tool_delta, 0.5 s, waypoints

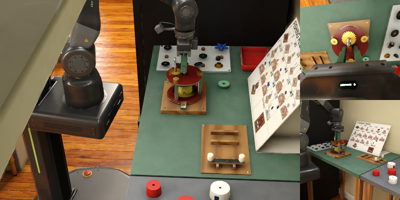R 81 910 1468, -1 100 0, 10 0 100, 22. Base. Camera 1041, -2 58 81, 100 4 0

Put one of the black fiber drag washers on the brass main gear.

R503586478500499484523 B500500500
